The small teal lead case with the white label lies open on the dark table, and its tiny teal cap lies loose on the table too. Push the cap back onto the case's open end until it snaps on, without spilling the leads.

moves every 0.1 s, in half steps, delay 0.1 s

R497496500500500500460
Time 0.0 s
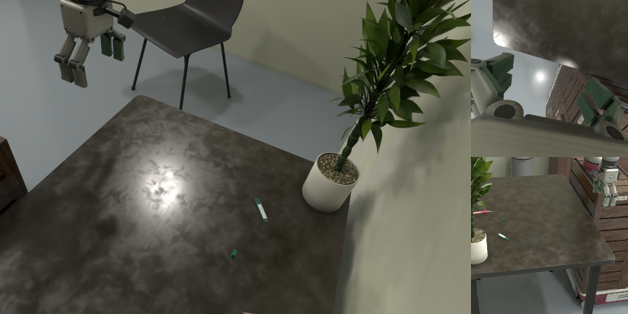C545 R448609405500600500464500407112

R503498494499500499460
R509500486499500496460
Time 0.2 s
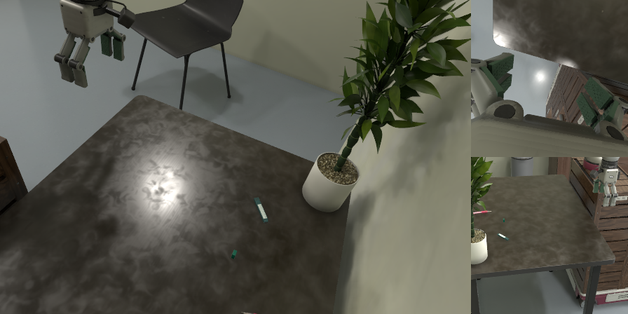C545 R449609405500600500464500407112

R522504474499500493500
R537506463496500487460
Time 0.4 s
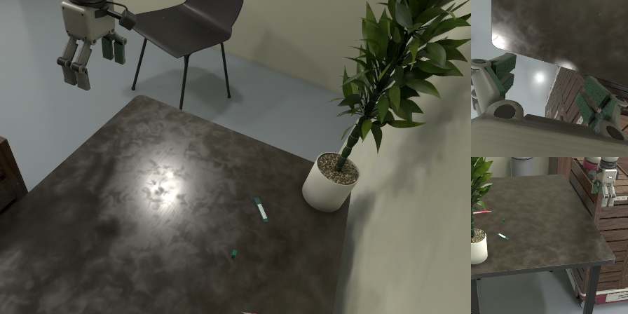C545 R450610403501600499464500407099

R551510449493500484460
R563514438492500480461
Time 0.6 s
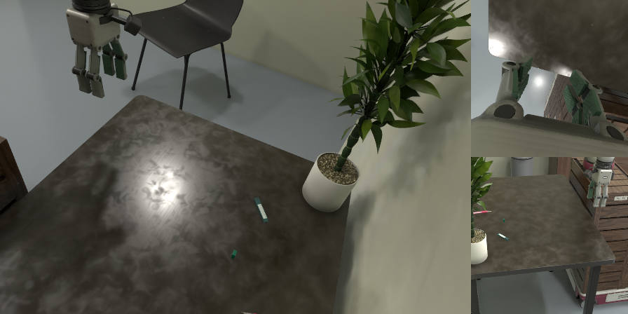C545 R455611399506600497464500407064

R570516431492500477500
R570516431492500477500
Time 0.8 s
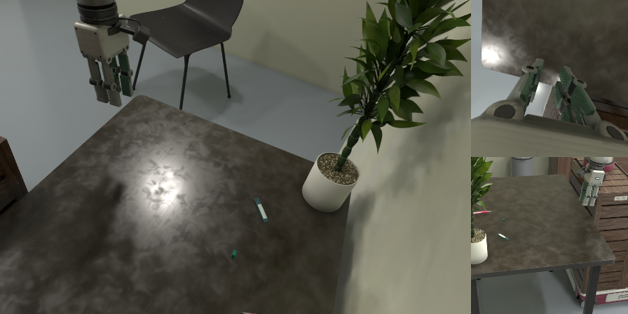C545 R463613392513599495464500407028

R570516431492500477500
R573516432492498477500
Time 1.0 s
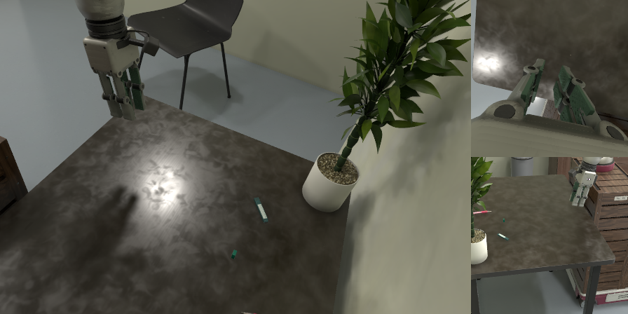C545 R471615384521597492464500407028

R571516430491498476500
R573518429491500476500
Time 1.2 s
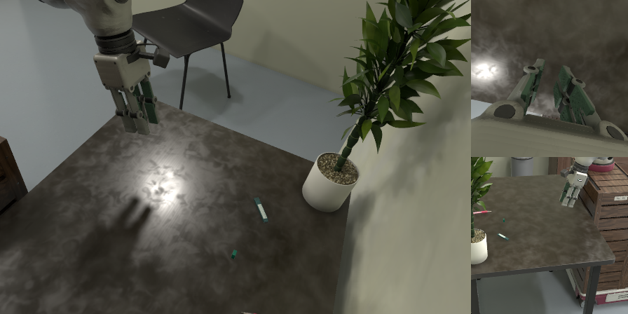C545 R479617377528595489465500406028

R571518430491500476500
R571518430492500477500
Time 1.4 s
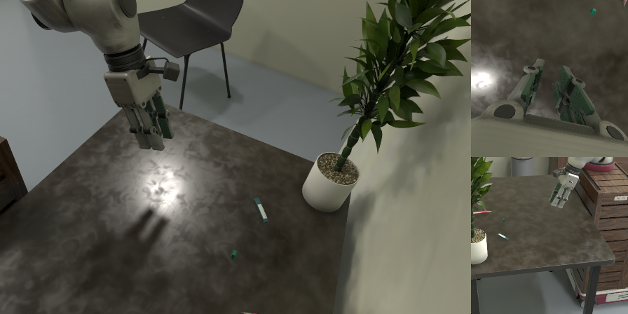C545 R487620369536592486464499407028

R570518431494498476500
R570518431494498476500
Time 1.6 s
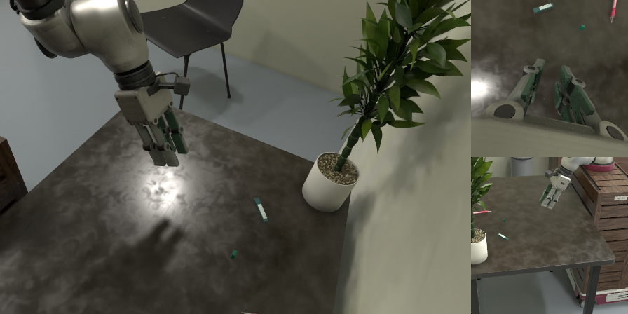C545 R495622362543589483464499407028

R570518431492500477500
R571518430492500477500
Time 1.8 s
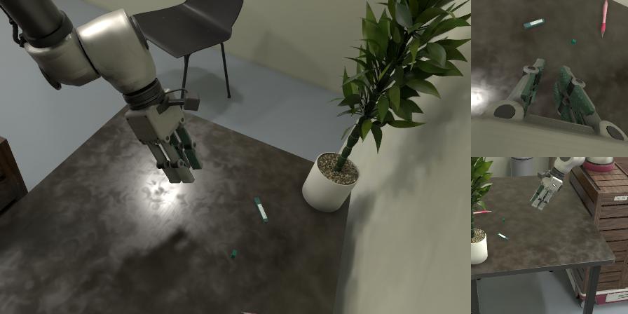C545 R502624354550584481465500406028

R571520433492498477500
R570520431492498477500
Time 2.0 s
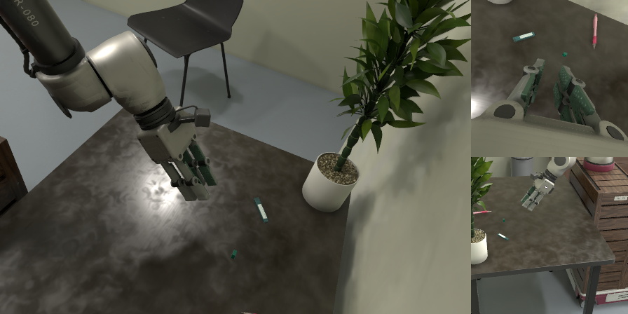C545 R510627347557579478465499406028

R566516438494500479500
R557514447495500480500
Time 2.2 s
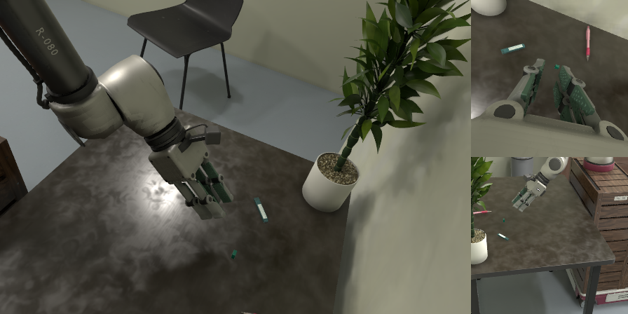C545 R518629340563574476465499406028

R542510460496498484500
R526504473496498490500
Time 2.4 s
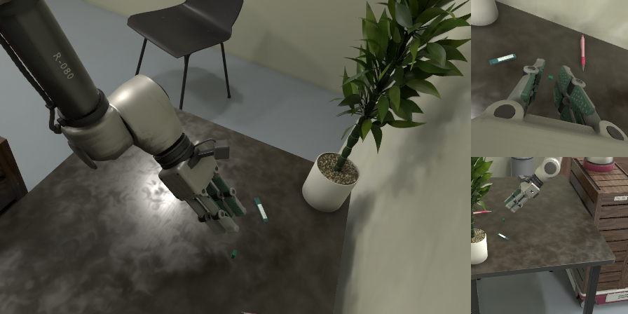C545 R524631335567569475465500406028

R513500485497500494500
hold
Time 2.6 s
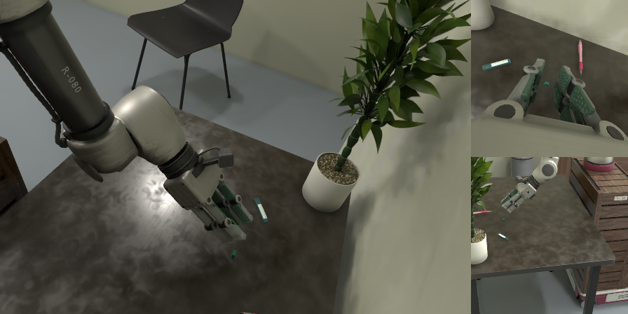C545 R526632332569567474465500406028

hold
hold
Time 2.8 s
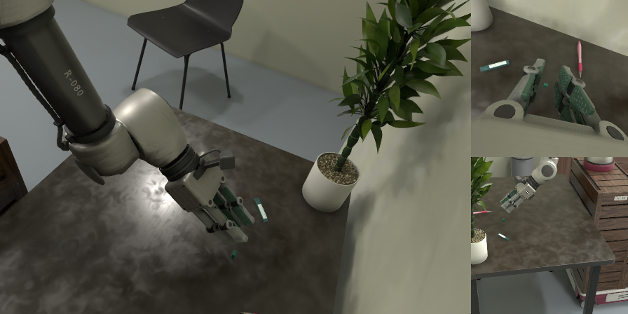C545 R526632332570567474465500406028

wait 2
R497492500
hold
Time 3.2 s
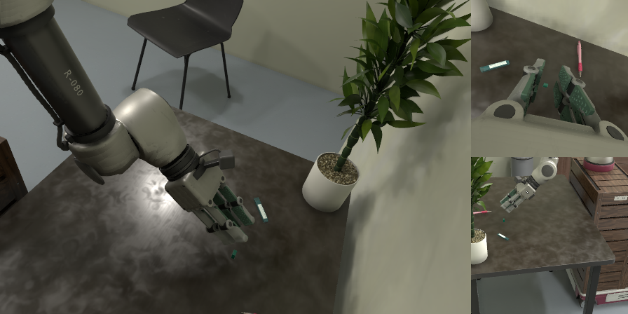C545 R526632332570567474465500406028

hold
hold
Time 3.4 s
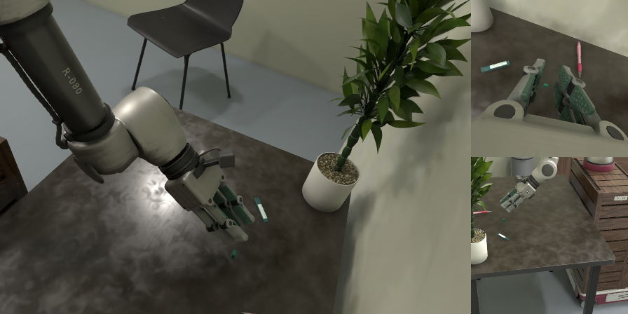C545 R526631332570567474465500406028

R499504499
R500512497
R503526494
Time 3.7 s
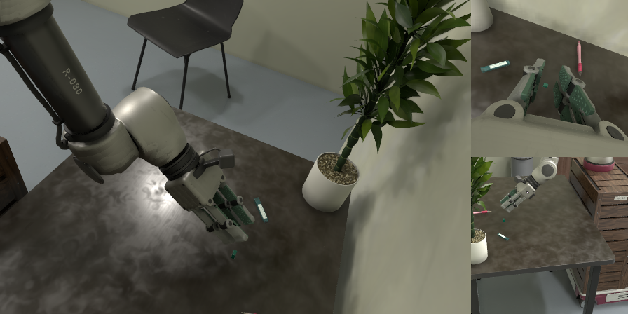C545 R526632332570567474465500406028

R503536492500502500500
R504540493
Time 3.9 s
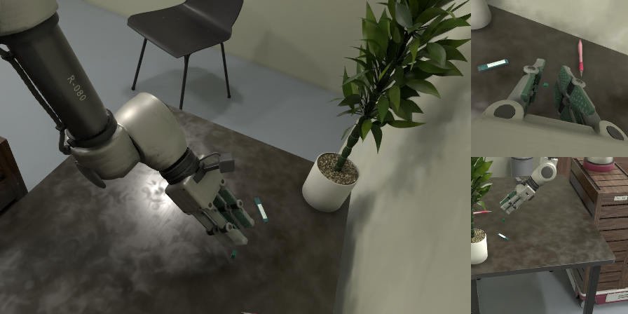C545 R527635331570567474465500406028

R506538495
R509530492
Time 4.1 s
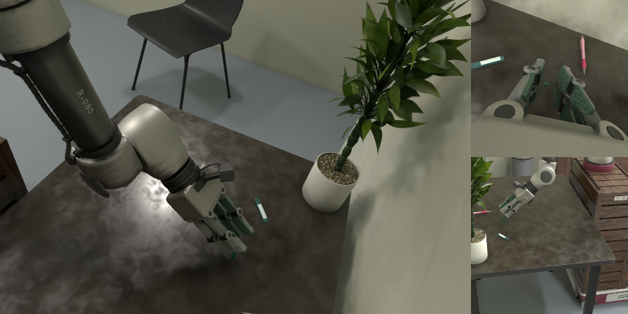C545 R527639331569567473464500407028

R510520493
R509510495
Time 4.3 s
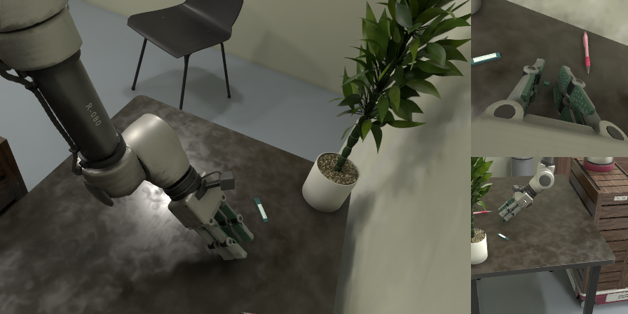C545 R529643330569567473464500407028

R506504497
hold
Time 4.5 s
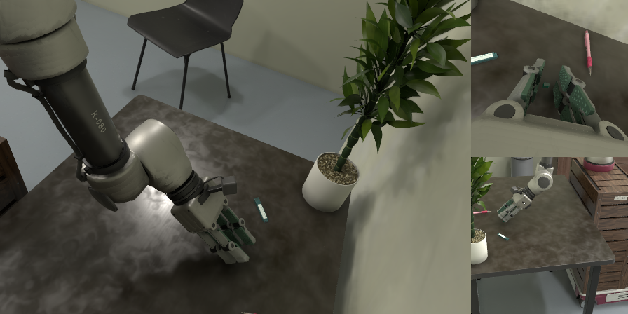C545 R530645329569567473464500407028

R499496499
R499496499500500500482
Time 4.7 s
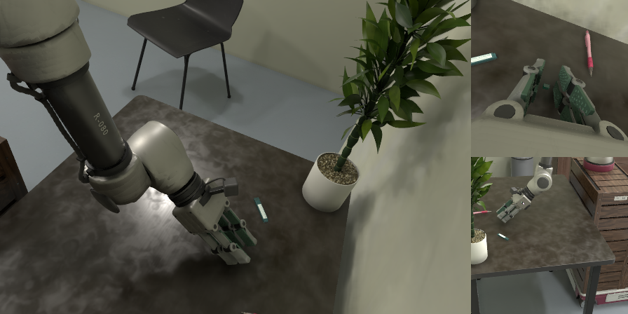C545 R530645329569567473464500407028

hold
R497498500
hold
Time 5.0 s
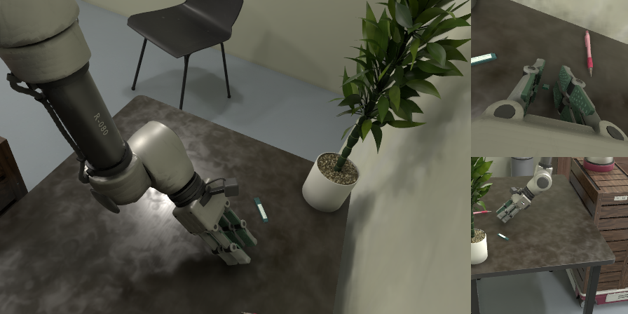C545 R530645329569567473464500407028

R497496500
hold
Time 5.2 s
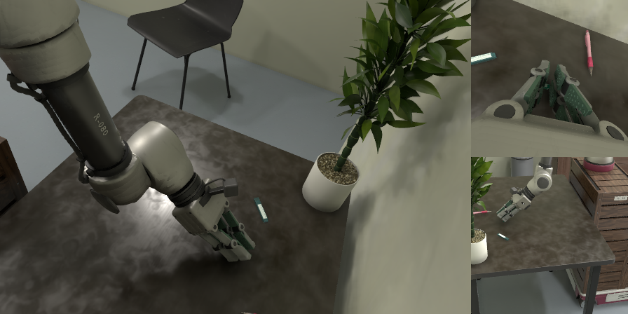C545 R530646329569567473464500407011

hold
hold
R499492499
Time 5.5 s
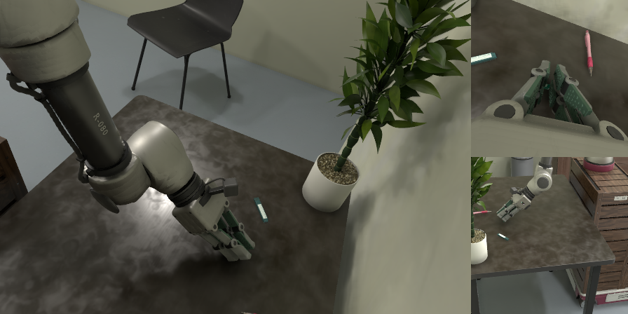C545 R530645329569567473464500407012

R500484500
R501478501501504501500
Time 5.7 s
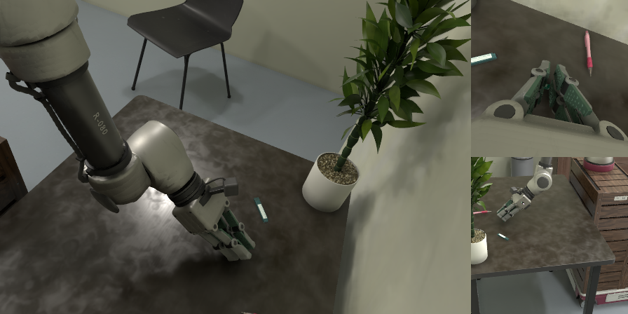C545 R530645329569567473464500407012

R503474503504506504500
R508476506505512509500
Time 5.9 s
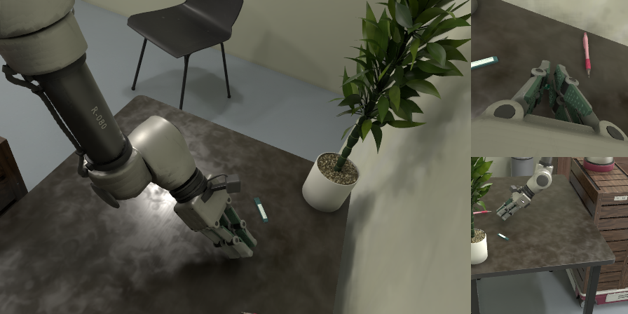C545 R531643329568568473463500407012

R513478507507516513500
R519486512508522517500
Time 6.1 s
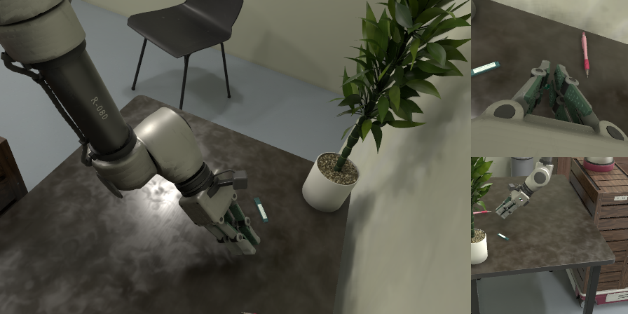C545 R532640330564571471458501409012

R522492512511526520500
R522496515512526522500
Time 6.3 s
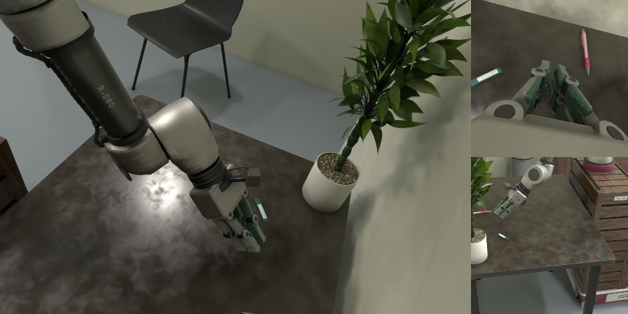C545 R535639331556576468451501413012

R522496515514526520500
R519500515514528520500
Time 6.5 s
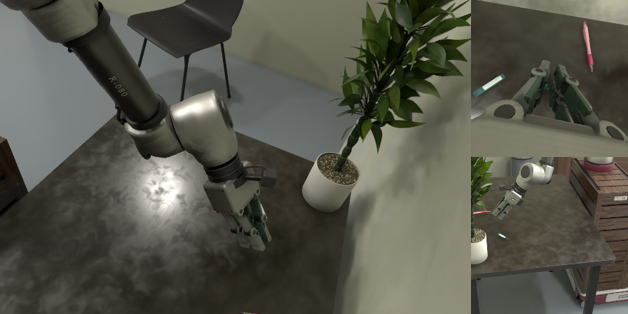C545 R537639332547582468443501418012

R519500515515528519500
R518500513516528517500
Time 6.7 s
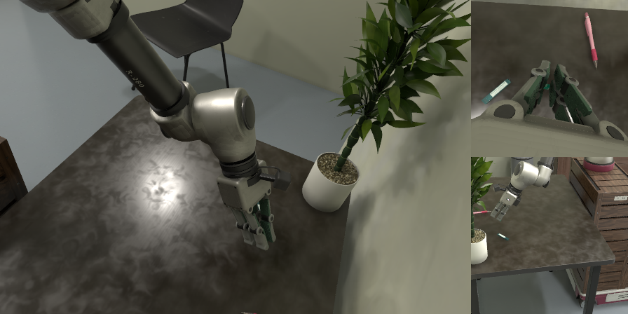C545 R540640334537587468434501424012

R518500513516528517500
R518500513518528519500
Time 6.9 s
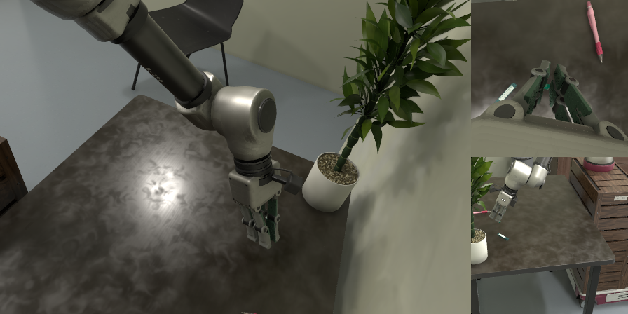C545 R542640336529591471427501432012

R517500512519526518500
R517500509521526513500
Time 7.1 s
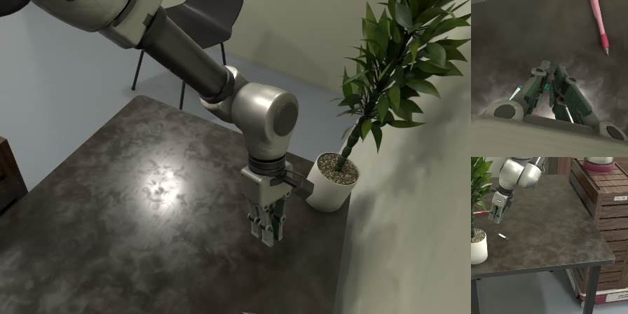C545 R544640337519595475420500439012

R518500510521528513500
R517500512522528512500
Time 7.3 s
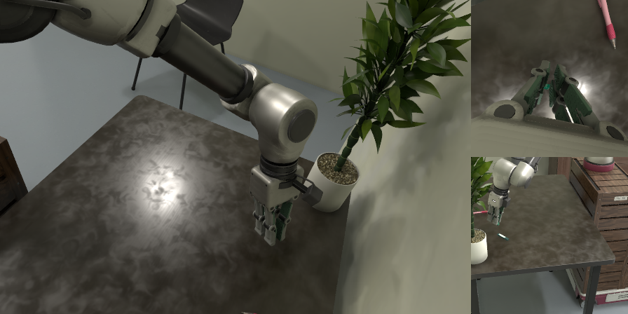C545 R546641338513597481415501448012

R515502510522526512500
R514500509520522509500
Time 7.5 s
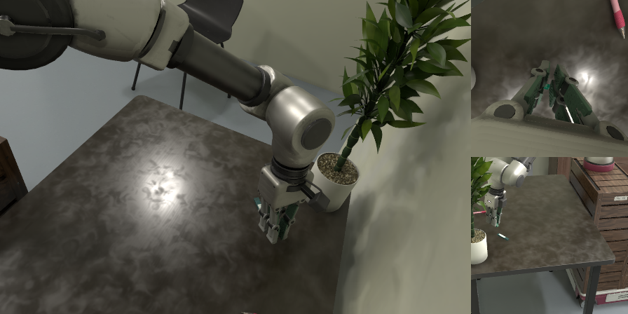C545 R548641340506599488410501457012

R510500507517518506500
R505498506513514505500
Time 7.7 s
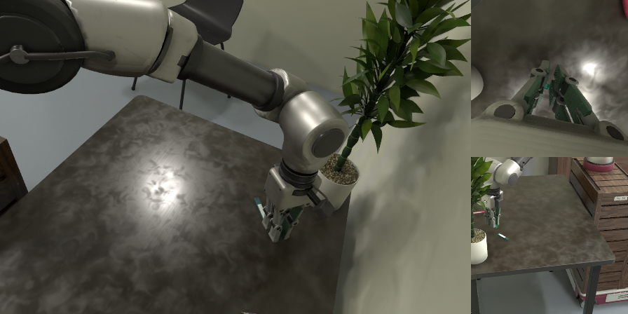C545 R550642341502600495407500464012

R503498503508510503500
hold
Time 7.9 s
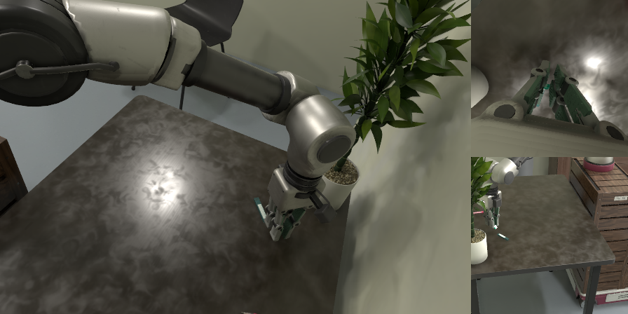C545 R550642342500600499405500469012

hold
hold
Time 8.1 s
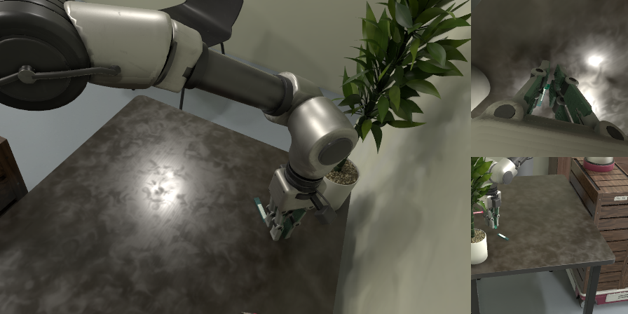C545 R551642342500600499405500470012

hold
R499508499
R499520499
R499524496
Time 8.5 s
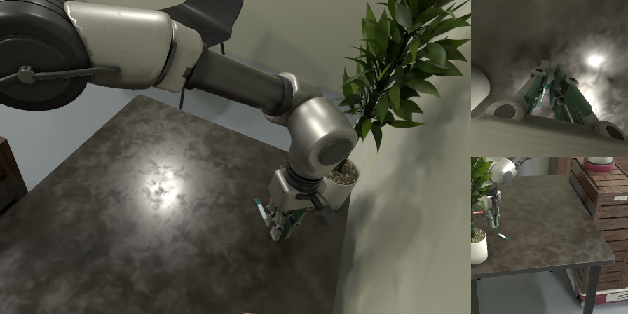C545 R551643342500600499405500470012

R500520492
R500514489
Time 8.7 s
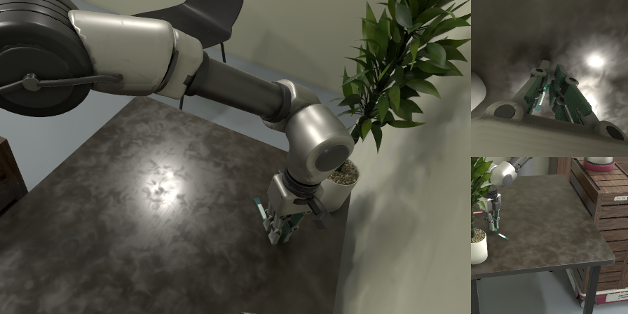C545 R551646342500600499405500470012

R500508489
R500504492
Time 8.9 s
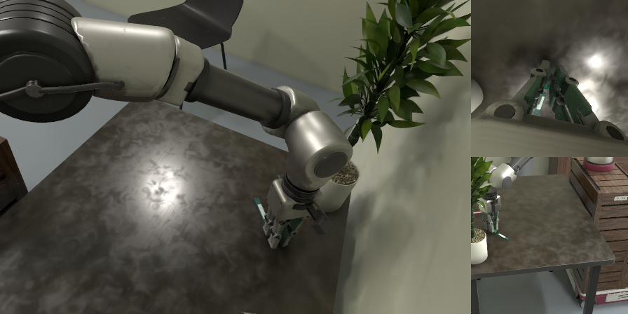C545 R551648341500600499405500469012

R500504494500500500504
hold
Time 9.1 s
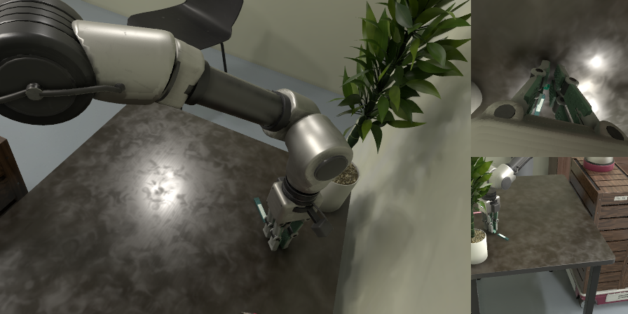C545 R551648340500600500405500469012

hold
hold
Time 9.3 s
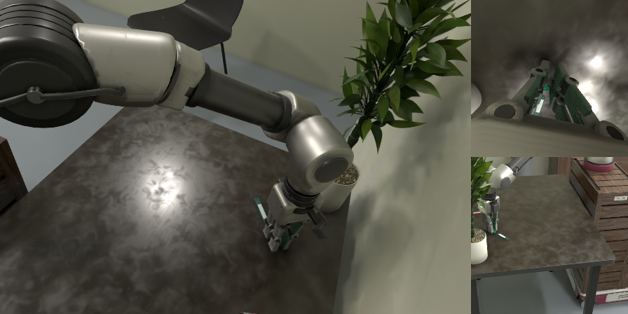C545 R551649340500600500405500469012

R499500499500500500495
hold
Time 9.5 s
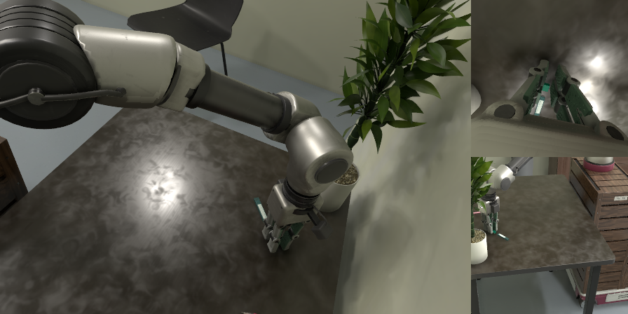C545 R551649339500600500405500469016

hold
R497494500
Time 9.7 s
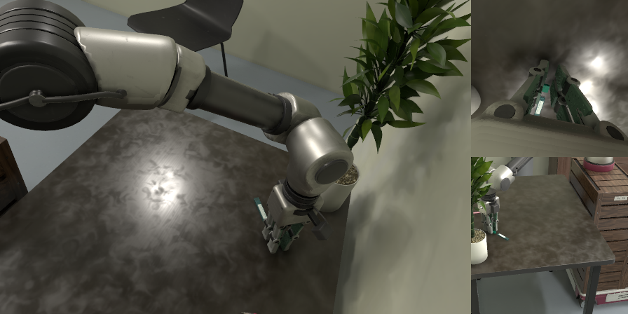C545 R552650339500600500405500469016

hold
hold
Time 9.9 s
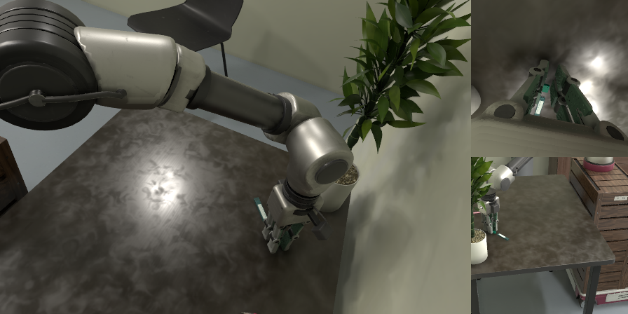C545 R551650339500600500405500469016

hold
hold
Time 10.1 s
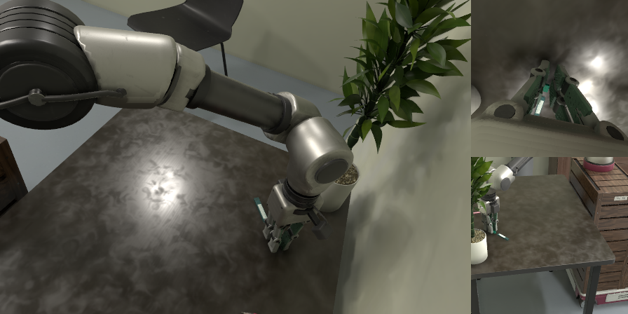C545 R551649340500600500405500469011

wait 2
R496496501
R496496504
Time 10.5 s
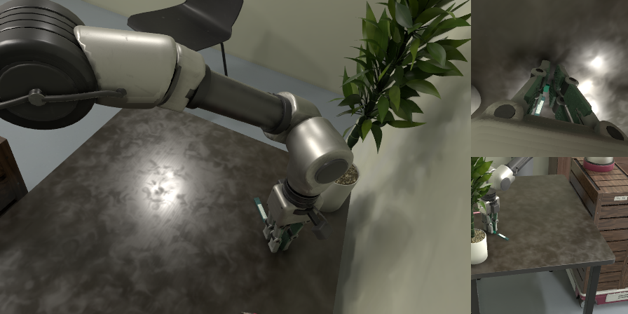C545 R551649340500600500405500469011

R494498508
R493498510
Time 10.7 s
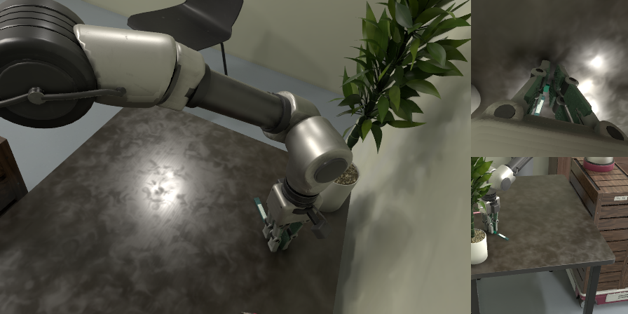C545 R551649340500600500405500469011

R493498510
R494498508
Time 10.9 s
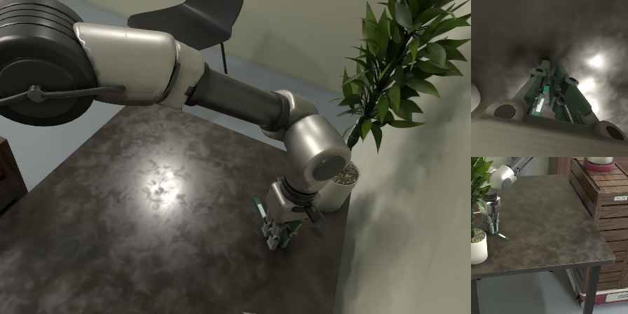C545 R551649341500600500405500469012

R496498507
R496498507
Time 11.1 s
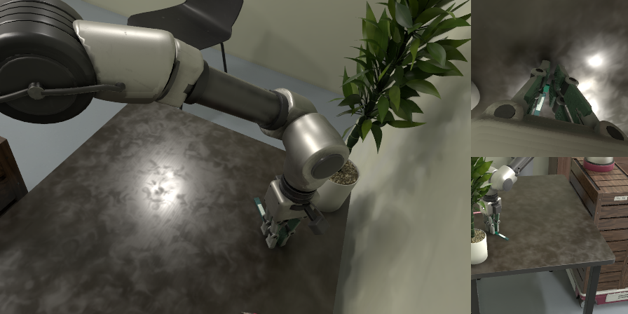C545 R550650342500600500405500469011

R496498507
hold
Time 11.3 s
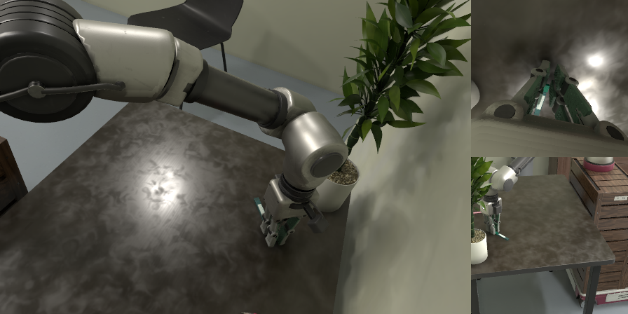C545 R550650343500600500405500469011

R497498503
hold
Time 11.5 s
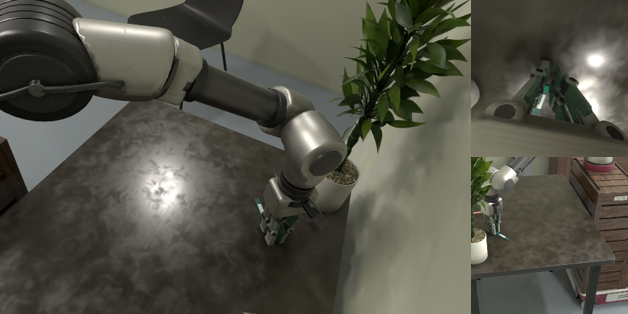C545 R550650343500600500405500469011

hold
hold
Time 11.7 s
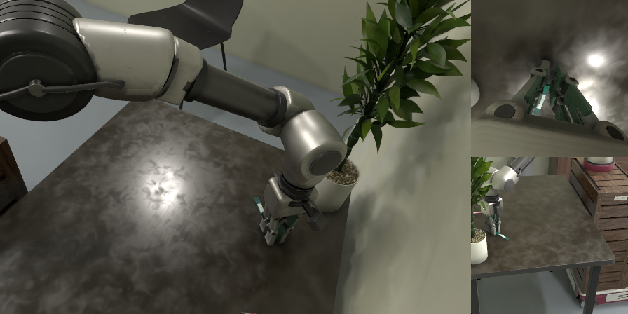C545 R550650344500600500405500469011

hold
R496498498
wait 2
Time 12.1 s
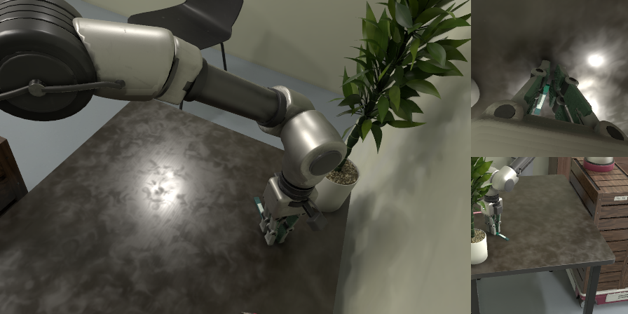C545 R550650344500600500405500469011

R496498501
hold
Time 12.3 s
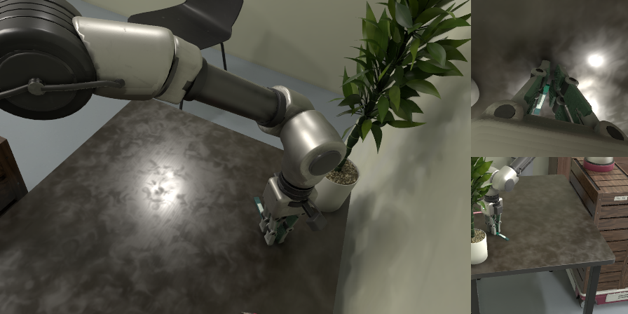C545 R550650344500600500405500469011

R497498503
hold
